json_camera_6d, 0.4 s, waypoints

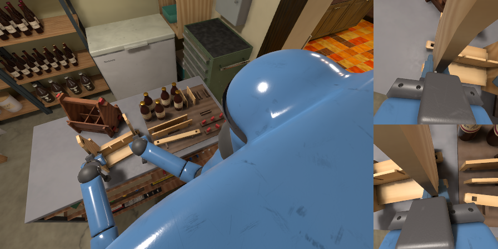R -278 98 892, -33 -1 94, 85 -45 29, 16. L -472 173 814, -39 -11 91, 82 -49 30, 16. Base. Camera 878, 0 -54 -84
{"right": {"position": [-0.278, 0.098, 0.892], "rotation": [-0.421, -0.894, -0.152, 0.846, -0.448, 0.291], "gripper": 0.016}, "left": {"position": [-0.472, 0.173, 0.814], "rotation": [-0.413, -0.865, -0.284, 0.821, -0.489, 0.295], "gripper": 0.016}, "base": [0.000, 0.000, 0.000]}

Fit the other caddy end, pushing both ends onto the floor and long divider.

{"right": {"position": [-0.278, 0.099, 0.891], "rotation": [-0.495, -0.850, -0.180, 0.766, -0.525, 0.370], "gripper": 0.000}, "left": {"position": [-0.470, 0.172, 0.815], "rotation": [-0.361, -0.893, -0.268, 0.881, -0.421, 0.216], "gripper": 0.000}, "base": [0.000, 0.000, 0.000]}
